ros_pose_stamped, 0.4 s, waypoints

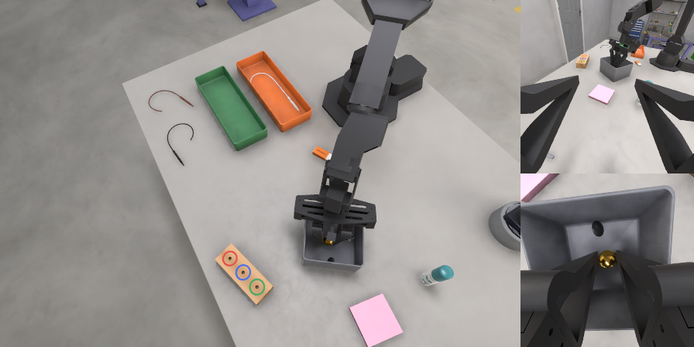R 379 -174 53, 15 24 -96, 79 -62 -3, 21. L 331 163 180, 26 -95 -19, -96 -27 5, 66. Camera 551 -69 689, -17 -44 -88, -88 48 -7
right_pose: {position: {x: 0.3793, y: -0.1742, z: 0.0528}, orientation: {x: -0.891, y: -0.430, z: -0.122, w: 0.077}}
right_gripper: {position: 0.0213}
left_pose: {position: {x: 0.3312, y: 0.1628, z: 0.1798}, orientation: {x: 0.625, y: -0.453, z: 0.496, w: 0.398}}
left_gripper: {position: 0.0660}

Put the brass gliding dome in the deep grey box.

right_pose: {position: {x: 0.3800, y: -0.1744, z: 0.0264}, orientation: {x: -0.892, y: -0.428, z: -0.123, w: 0.076}}
right_gripper: {position: 0.0202}
left_pose: {position: {x: 0.3312, y: 0.1629, z: 0.1795}, orientation: {x: 0.625, y: -0.453, z: 0.496, w: 0.397}}
